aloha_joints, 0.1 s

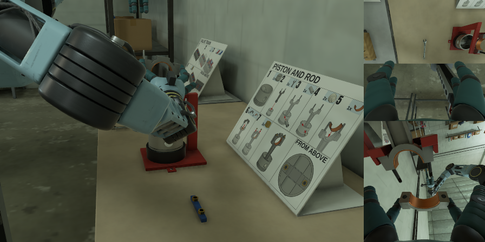R joints 66 49 -104 105 33 50 -50, 397 15 266, 2 95 30, -98 -4 18, 112, tips 19 -92 115, 19 92 115, -19 51 132, -19 -52 132. L joints 147 72 -115 108 -65 113 -53, 378 346 421, 0 0 -100, 0 -100 0, 112, tips 19 66 131, 19 -66 131, -19 -66 131, -19 66 131. Torso joints 741. Base. Camera 271 -795 416, 21 92 -33, 98 -22 0
[2.558, 1.263, -2.000, 1.879, -1.133, 1.976, -0.926, 1.00, 0.019, 0.066, 0.131, 0.019, -0.066, 0.131, -0.019, -0.066, 0.131, -0.019, 0.066, 0.131, 1.158, 0.861, -1.821, 1.841, 0.569, 0.865, -0.864, 1.00, 0.019, -0.092, 0.115, 0.019, 0.092, 0.115, -0.019, 0.051, 0.132, -0.019, -0.052, 0.132, 0.741, 0.000, 0.000, 0.000]

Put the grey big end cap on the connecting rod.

[2.559, 1.264, -1.999, 1.881, -1.131, 1.977, -0.925, 1.00, 0.019, 0.066, 0.131, 0.019, -0.066, 0.131, -0.019, -0.066, 0.131, -0.019, 0.066, 0.131, 1.094, 0.703, -1.745, 1.701, 0.552, 0.876, -1.025, 1.00, 0.019, -0.091, 0.115, 0.019, 0.092, 0.115, -0.019, 0.030, 0.133, -0.019, -0.030, 0.133, 0.741, 0.000, 0.000, 0.000]
